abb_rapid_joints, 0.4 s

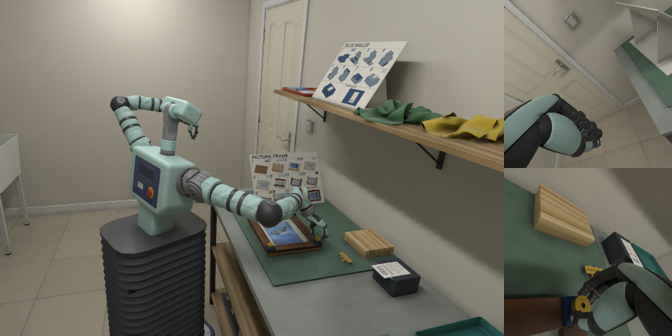R joints 29 85 -27 103 81 -105 130, 466 -527 897, 0 1 -100, 34 -94 -1, 19, tips 14 24 104, 20 55 105, 5 56 104. L joints 36 140 -18 120 139 -53 35, 411 362 1155, 1 0 -100, -100 3 -1, 0, tips 12 -36 104, 20 -41 105, 6 -43 105. Torso joints 219. Base. Camera -617 -1248 1635, 65 69 -33, 74 -67 5
T_ROB_R: MoveAbsJ [29.5,85.3,-26.7,103.3,81.3,-105.2,130.3], vmax, fine, tool0;
T_ROB_R: g_MoveTo 18.9;
T_ROB_R: Set_thumb [13.6,24.1,104.1];
T_ROB_R: Set_index [20.2,55.5,104.8];
T_ROB_R: Set_middle [4.6,55.8,104.2];
T_ROB_L: MoveAbsJ [36.2,140.2,-17.9,120.2,139.0,-53.2,35.5], vmax, fine, tool0;
T_ROB_L: g_MoveTo 0.0;
T_ROB_L: Set_thumb [11.7,-35.9,103.9];
T_ROB_L: Set_index [19.9,-41.5,105.4];
T_ROB_L: Set_middle [5.5,-43.4,104.8];
Set_torso [218.5];
Set_base [0.0,0.0,0.0];

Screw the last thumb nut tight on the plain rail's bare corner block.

T_ROB_R: MoveAbsJ [36.5,81.7,-31.2,99.8,88.6,-119.9,147.4], vmax, fine, tool0;
T_ROB_R: g_MoveTo 5.0;
T_ROB_R: Set_thumb [14.1,25.4,104.1];
T_ROB_R: Set_index [20.2,55.2,104.7];
T_ROB_R: Set_middle [4.1,55.3,104.2];
T_ROB_L: MoveAbsJ [36.5,140.2,-18.2,120.3,139.1,-53.2,35.4], vmax, fine, tool0;
T_ROB_L: Set_thumb [12.1,-38.6,102.9];
T_ROB_L: Set_index [19.4,-39.8,105.1];
T_ROB_L: Set_middle [5.6,-41.4,104.2];
Set_base [0.1,-0.1,0.0];
